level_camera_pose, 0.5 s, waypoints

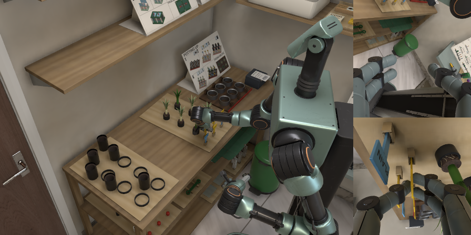R 171 1319 1370, 26 85 45, -82 -5 58, 0, tips 0 -7 145, 12 7 146, -12 7 146. L 252 1101 844, 29 53 80, 79 -60 12, 44, tips 0 31 145, 12 -30 147, -12 -30 147. Base. Camera 1409, 0 67 74, 100 0 0
R543830593526585545418495558000t500500500i500500500m500500500 L563775461529553580579440512044t500500500i500500500m500500500 B500500500

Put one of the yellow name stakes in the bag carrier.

R545813595527585545419495558000t500524485i500480490m500480490 L563775461529553580579440512045i500499500m500499500
